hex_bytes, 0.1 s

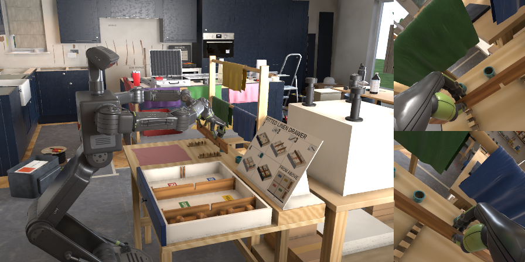R 117 572 1836, 0 100 0, 95 0 31, 2, tips 16 37 124, 26 53 126, 8 54 125, -10 42 56, -22 42 51. L 37 573 2074, 0 100 0, -95 0 -32, 2, tips 16 -37 124, 27 -54 126, 8 -55 124, -10 -43 56, -22 -41 51. Base. Camera 717, 0 28 96, 100 0 0

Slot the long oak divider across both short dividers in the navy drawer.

800800800800800800FFF8008008008008008007FB80C8198068147EB800800800800800800800800800FFF8008008008008008008008008008008008008008008007916BB800
